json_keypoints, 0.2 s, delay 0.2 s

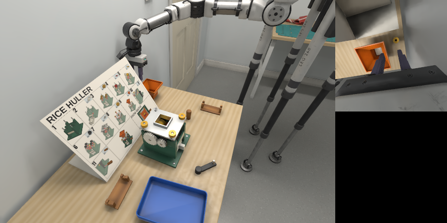R 892 -56 122, 6 9 -99, 80 -60 -1, 35. Base. Camera 897 734 614, -14 -71 -69, -97 22 -2
{"arm": {"points": [884.9, -67.1, 241.7, 870.0, -39.0, 122.7, 913.9, -72.4, 122.2]}, "base": [0.0, 0.0, 0.000]}

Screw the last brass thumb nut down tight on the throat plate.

{"arm": {"points": [894.0, -71.0, 233.7, 879.9, -43.3, 114.6, 923.6, -76.9, 114.3]}, "base": [0.0, 0.1, 0.000]}
